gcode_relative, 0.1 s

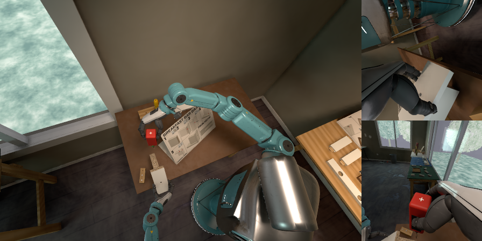R 595 54 1229, -29 48 -83, 86 51 -1, 35, tips 12 22 124, 19 72 126, 3 73 126. L 479 170 881, 70 -54 -46, 69 68 25, 72, tips 15 -7 125, 21 -97 126, 5 -92 125. Base. Camera 392 238 1910, 18 -42 -89, -85 -52 7

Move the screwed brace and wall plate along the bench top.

T1 G91 G1 X0.0 Y0.0 Z0.0 A0.0 B0.0 C0.0 S20.3
T2 G91 G1 X0.2 Y-0.4 Z5.7 A2.0 B3.0 C0.0 S57.8
